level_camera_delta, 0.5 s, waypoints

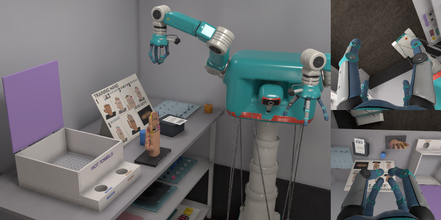R -32 469 1842, -7 100 5, -94 -5 -34, 17, tips 0 -15 123, 15 0 123, 0 15 123, -15 0 123. L 523 573 1433, 0 100 0, -96 0 29, 126, tips 0 73 123, 73 0 123, 0 -73 123, -73 0 123. Base. Camera 921, 0 36 93, 100 0 0

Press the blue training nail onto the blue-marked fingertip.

R551547656499502498499t500499500i501500500m500500500r500500500 L500500500500500500500
